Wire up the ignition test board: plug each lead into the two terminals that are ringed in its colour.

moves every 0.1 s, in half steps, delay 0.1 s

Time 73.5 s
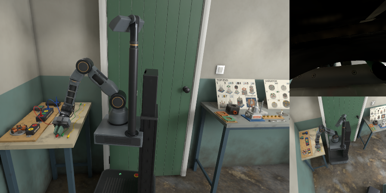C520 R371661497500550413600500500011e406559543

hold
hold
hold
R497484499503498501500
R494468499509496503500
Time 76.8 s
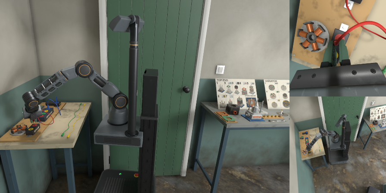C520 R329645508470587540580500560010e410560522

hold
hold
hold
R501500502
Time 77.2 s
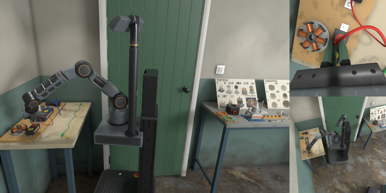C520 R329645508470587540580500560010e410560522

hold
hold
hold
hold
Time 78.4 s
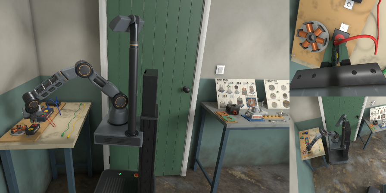C520 R329645508470587540580500560010e410560522

hold
hold
R502506503503500501500
R503514505504500499500
R503514505
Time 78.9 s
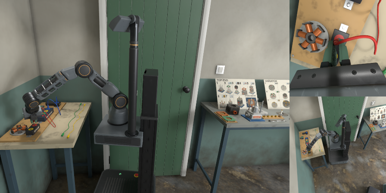C520 R330646509470586541580500560010e410560522

R501512502
R501508502
R500508500
R500506500
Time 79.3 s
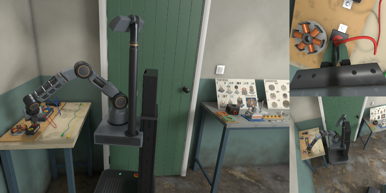C520 R330649509470586541580499560010e409561522

R500506500501500502500
R500506500
R499506503
hold
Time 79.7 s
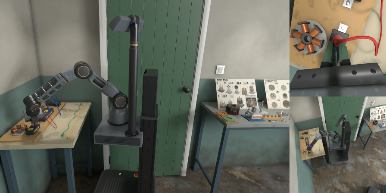C520 R330650509469585542580499560010e409562521

R498504501
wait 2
R499512503
R499520503
R498526504
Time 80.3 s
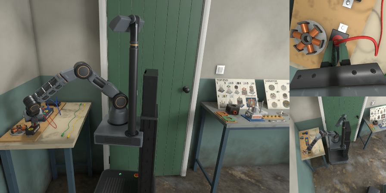C520 R330650509469585542580499560010e409562521

R498528504
R498528504
R498522504
R498518504
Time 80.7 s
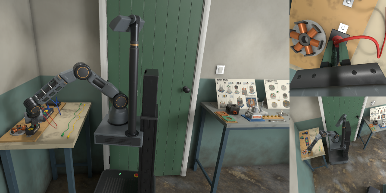C520 R330653509468585542580500560011e408563521

R499514503
R501506502
R501502502
R501498502
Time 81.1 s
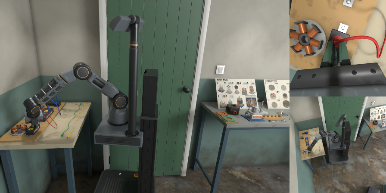C520 R330653509468585542580500560011e408563521

hold
hold
R501498502500500500510
R500498500500500500508
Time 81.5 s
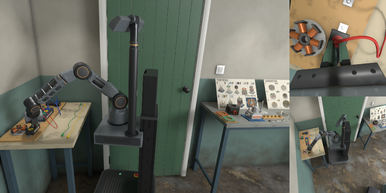C520 R330653509469586541580499561011e408563521

hold
hold
R500500500
hold
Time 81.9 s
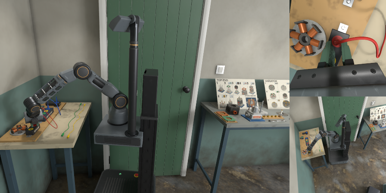C520 R330652509469586542580499561019e408563521

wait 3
R505480497
R512456489499502498500
R524432482493502497500
R533424481487504494500
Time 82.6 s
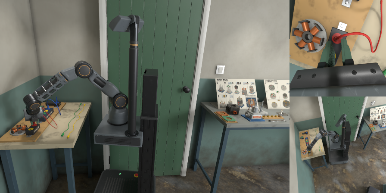C520 R332646508470586541580499560019e410560521

R539434483477506491500
R540454485471508488500
R542472487467510486500
R541482489467510486511
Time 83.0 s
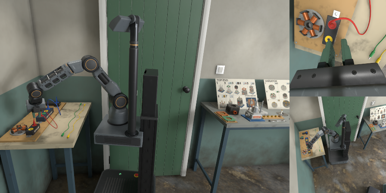C520 R341633503479595523584505555019e420551527

R542490491467510486500
R543496493467510486500
R542502494468508488500
R540506495468508488500
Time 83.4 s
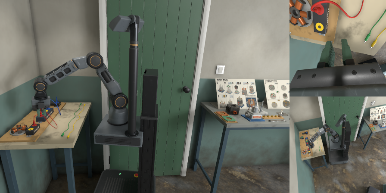C520 R349632502488599503587509548025e425547532

R541508497467510486500
R541510497467510486500
R540514495467510486500
R538516496467510486500
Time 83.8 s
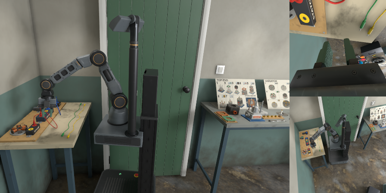C520 R358634501497598479591511539030e429544536

R538518499467508486500
R535518498468508488500
R535520498468510488500
R533522499467510486500
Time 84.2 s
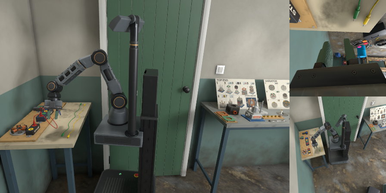C520 R366638500504590456595511530030e431543540

R532522501467510486500
R529524500468510488500
R529526500468508488500
R526526502467508486500
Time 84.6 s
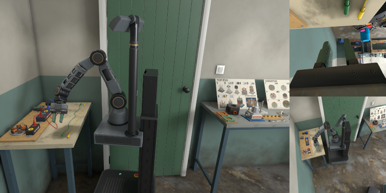C520 R373643500507576435598508520030e429544542

R521528503467510486500
R518528502468510488500
R513526501473508492500
R508522502478506493500
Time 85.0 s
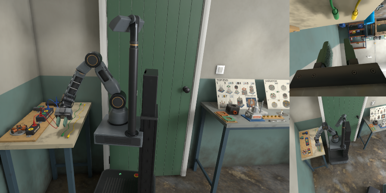C520 R378648500509557418599502512030e420548544

R504522502487504494500
R503522501
R502514499
R500504500
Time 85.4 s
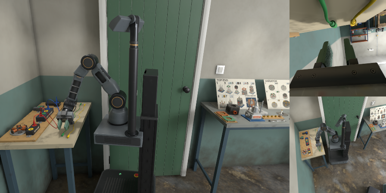C520 R379653501508550414600500510030e413552546

hold
hold
R500508500500498500492
R499518498
R497526499501498497500
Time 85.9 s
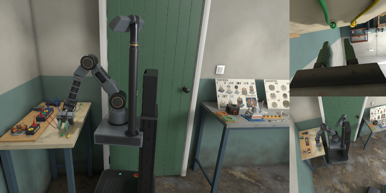C520 R379654501509550414599500510030e412553546

R500528500
R500526500
R500520500
R500514500
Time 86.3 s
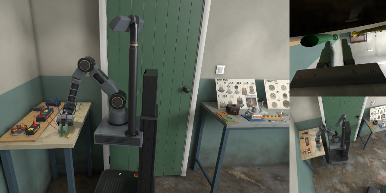C520 R378659500510550414599499511022e408557545

R500508500
R500504500
hold
hold
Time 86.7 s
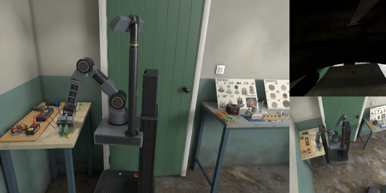C520 R378661500510550414599499511022e406558545

R500500500500500500479
hold
hold
hold
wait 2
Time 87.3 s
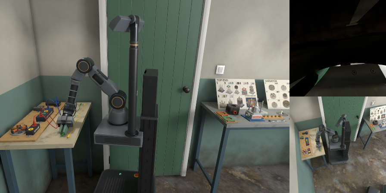C520 R378661500510550414599499511010e406558545

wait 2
R497484502502498503500
R494466506506494506500
R489458512513488513500
R482460517519484518500
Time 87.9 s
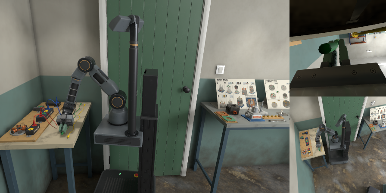C520 R378658501511552415599501513010e409555545

R478462522522480522500
R475462524523480523500
R472464526523480523500
R471464529524480522500
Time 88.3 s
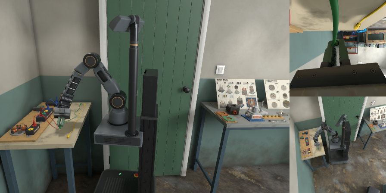C520 R373650506512566426595513527010e418549545

R468466531523480521500
R466466532522480522500
R465468533523482523500
R464468536523482523500
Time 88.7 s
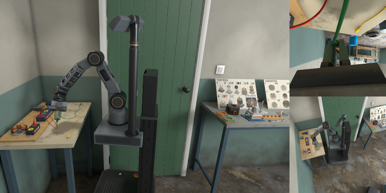C520 R366642512510580440587522544010e424546546

R462470537523480523500
R461470538524480522500
R460470537524480522500
R461472538523480523500
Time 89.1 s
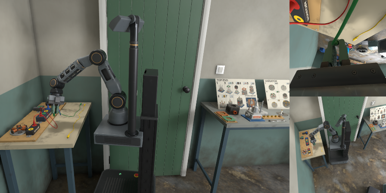C520 R358635520503590456575527560010e427544546

R459474539523480523500
R459476539523482521500
R459478539524482522500
R457480541523480523500
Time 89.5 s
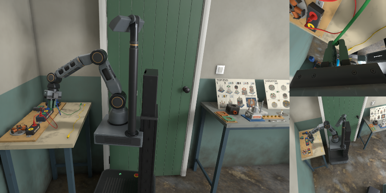C520 R349630529493596472560527575010e428544546

R457480541523480523500
R458482542523482523500
R460486541523482523500
R459490539524480522500
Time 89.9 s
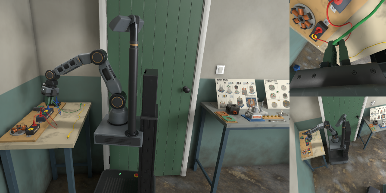C520 R340625537480597486544522587010e428544547

R458496538524480522500
R460502537523482523500
R462508537523482523500
R464518536522482522500
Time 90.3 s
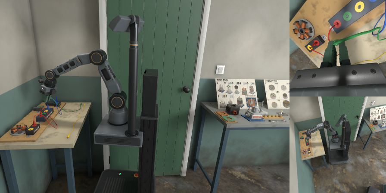C520 R331624546465594499528512595010e427544547

R467540534519484518500
R470560530514488514500
R479566519508494509500
R491564508
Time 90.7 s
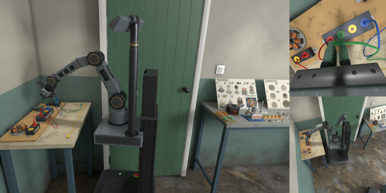C520 R323634554451587507514500599010e420548549

R499548503
R501534502500500500500
R500518500
hold
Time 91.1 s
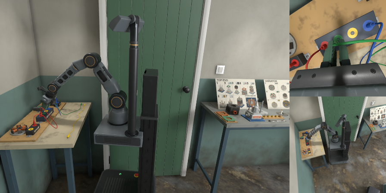C520 R323643554450587507514500599010e416550549

hold
hold
hold
hold
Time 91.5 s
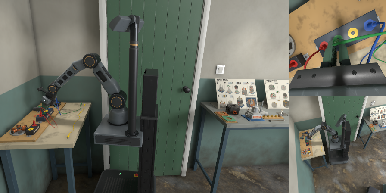C520 R323644554450587507514500599010e416551549

hold
hold
hold
hold
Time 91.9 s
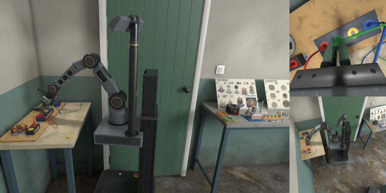C520 R323644554450587507514500599010e416550549

hold
hold
R500506500
R500514500
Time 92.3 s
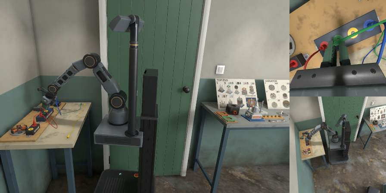C520 R323644554450587507514500599010e416550549

R498514501
R498510501
R500508500
R500508500
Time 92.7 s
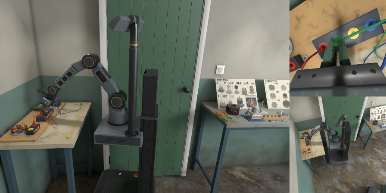C520 R322647554451587507514500599010e414551549

R500506500
R500506500
R500506500
R500506500
